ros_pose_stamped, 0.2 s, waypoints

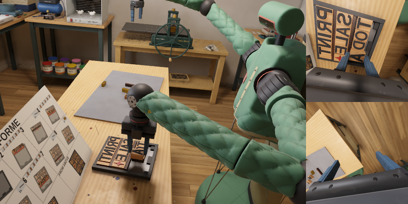R 857 -498 301, 0 0 -100, -22 -98 0, 110. L 585 575 70, 0 0 -100, -100 -1 0, 44. Base. Camera 456 1272 652, 12 -87 -48, -98 -17 8
right_pose: {position: {x: 0.8568, y: -0.4976, z: 0.3006}, orientation: {x: 0.994, y: -0.112, z: -0.001, w: 0.001}}
right_gripper: {position: 0.1100}
left_pose: {position: {x: 0.5853, y: 0.5748, z: 0.0700}, orientation: {x: 0.709, y: -0.705, z: 0.000, w: 0.003}}
left_gripper: {position: 0.0437}
base: {forward: 0.0000, left: 0.0000, turn_left: 0.000}

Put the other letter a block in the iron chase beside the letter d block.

right_pose: {position: {x: 0.8570, y: -0.4979, z: 0.3002}, orientation: {x: 0.994, y: -0.112, z: -0.001, w: 0.000}}
left_pose: {position: {x: 0.5829, y: 0.5839, z: 0.0652}, orientation: {x: 0.709, y: -0.705, z: 0.002, w: 0.000}}
left_gripper: {position: 0.0367}
